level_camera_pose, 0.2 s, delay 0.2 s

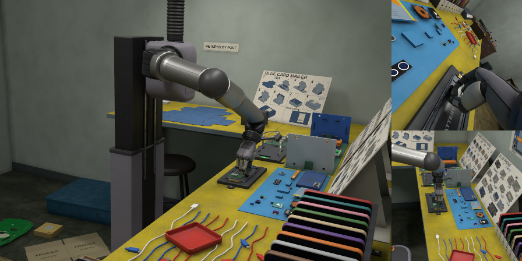R 191 491 1373, 0 100 0, -50 0 -87, 0, tips 14 33 90, 16 42 91, 6 37 57, -8 35 51. Base. Camera 515, 1 24 97, 100 -4 0
R548623593500600500450500413000t500500500i500500500m500500500r500500500 B500500500

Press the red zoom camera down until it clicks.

R547626593t500502499i501497498m500501498r500500499
